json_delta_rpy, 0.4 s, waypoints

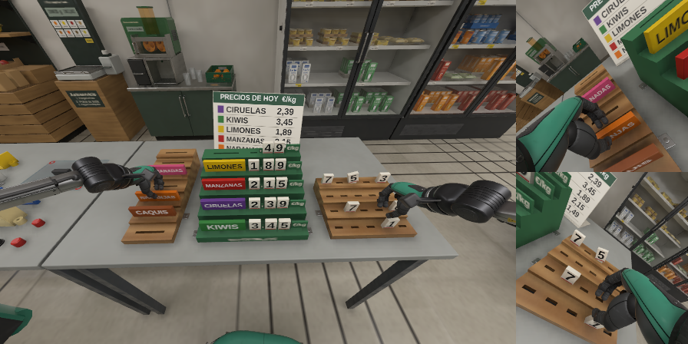R 482 -344 95, 7 3 -100, 99 10 7, 21, tips 15 29 124, 24 65 126, 6 65 126, -10 40 66, -21 39 60. L 483 401 94, 8 0 -100, -99 -13 -8, 21, tips 14 -29 124, 24 -65 125, 7 -65 125, -10 -40 66, -21 -39 60. Base. Head 6 38. Camera 116 9 543, 74 8 -67, 11 -99 -1

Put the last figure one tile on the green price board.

{"right": {"position": {"x": -11.0, "y": -23.7, "z": -24.1}, "rotation": {"roll": 0.0, "pitch": 0.1, "yaw": -0.1}, "thumb": {"thumb_x": 0.1, "thumb_y": -0.2, "thumb_z": 0.0}, "index": {"index_x": 0.0, "index_y": 0.1, "index_z": 0.0}, "middle": {"middle_x": 0.0, "middle_y": 0.1, "middle_z": 0.0}, "little": {"little_x": 0.2, "little_y": 0.0, "little_z": 0.1}}, "left": {"position": {"x": 0.2, "y": 0.1, "z": -0.2}, "grip": 0.23, "thumb": {"thumb_x": 0.1, "thumb_y": 0.1, "thumb_z": 0.0}, "index": {"index_x": 0.0, "index_y": -0.1, "index_z": 0.0}, "middle": {"middle_x": 0.0, "middle_y": -0.1, "middle_z": 0.0}, "ring": {"ring_x": -0.1, "ring_y": 0.0, "ring_z": -0.5}, "little": {"little_x": 0.2, "little_y": -0.1, "little_z": 0.0}}}
